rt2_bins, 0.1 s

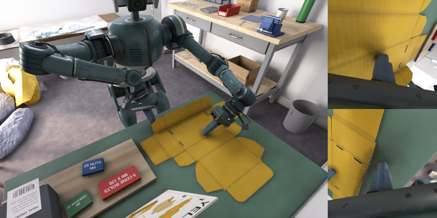R 411 -139 29, 42 16 -89, -69 -58 -43, 0. L 571 17 16, -16 -68 -71, -7 -71 70, 0. Base. Camera 890 -380 580, -63 39 -67, 54 84 -1

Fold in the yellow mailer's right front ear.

0 137 127 128 122 125 140 254 128 128 128 128 128 128 255 128 128 128
